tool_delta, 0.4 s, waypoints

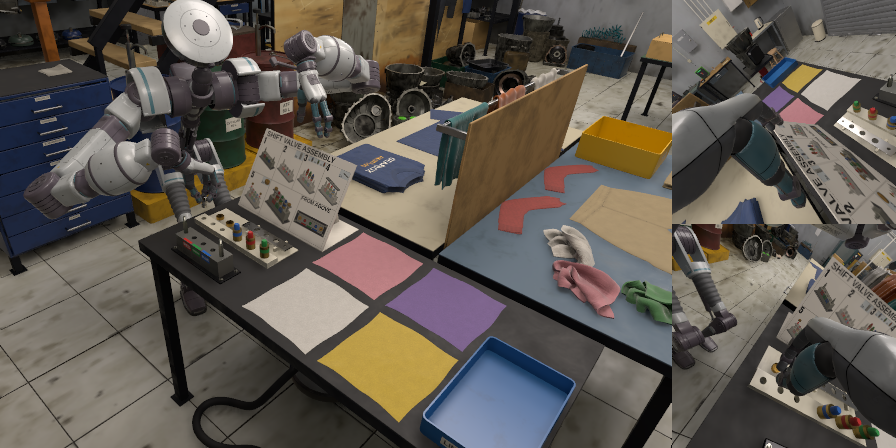R -406 829 1441, 1 100 0, 65 0 76, 4, tips 22 50 152, 30 72 153, 6 78 154. L -50 597 1547, 0 100 0, -54 0 84, 119, tips 22 14 152, 30 -130 154, 6 -130 154. Base. Camera 941, 3 53 85, 100 -5 0

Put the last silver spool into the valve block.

R444475472500500500496t499505498i500498499m500495498 L500500500
